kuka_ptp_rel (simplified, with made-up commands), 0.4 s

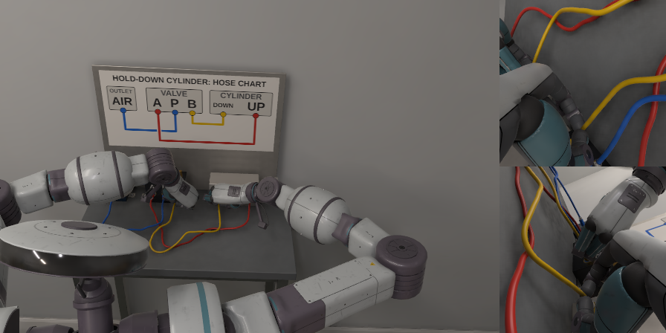R joints -31 99 62 113 133 -22 -85, 747 -330 34, 66 15 -74, 17 93 34, 0, tips 26 47 132, 28 67 134, 9 55 84. L joints 130 13 -87 96 69 -70 -35, 773 -191 37, 67 22 -70, 18 88 45, 0, tips 25 -48 132, 28 -65 133, 8 -55 82. Torso joints 269. Camera -467 -138 995, 81 -20 -55, -21 -98 5

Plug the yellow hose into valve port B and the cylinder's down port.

R: PTP_REL {A1 1.11, A2 -0.84, A3 -0.24, A4 0.98, A5 -1.48, A6 -0.47, A7 1.66}
R: GRIP(13.9)
R: SET_thumb({thumb_x -0.6, thumb_y -9.3, thumb_z 1.4})
R: SET_index({index_x -1.2, index_y 10.4, index_z 1.4})
R: SET_middle({middle_x 0.0, middle_y 1.6, middle_z 6.7})
L: PTP_REL {A1 0.48, A2 0.06, A3 0.21, A4 1.06, A5 0.06, A6 -0.57, A7 0.93}
L: GRIP(15.4)
L: SET_thumb({thumb_x -1.0, thumb_y 17.0, thumb_z 3.5})
L: SET_index({index_x -2.2, index_y -17.5, index_z 3.7})
L: SET_middle({middle_x 0.0, middle_y 0.7, middle_z 6.3})
